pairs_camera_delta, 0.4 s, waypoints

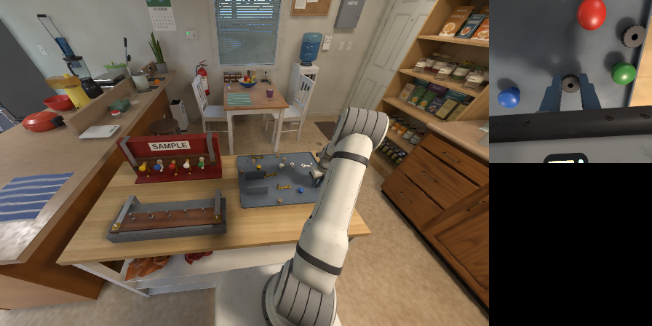R 397 119 899, 0 74 68, 99 -8 9, 24. Base. Camera 731, 0 -73 -68

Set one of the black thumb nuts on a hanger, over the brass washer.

position x=-77 y=-39 z=-66 rotation rx=+0.1 ry=-13.4 rz=-12.5 grip=-6 | base forward=+1 left=+0 turn_left=+0.0
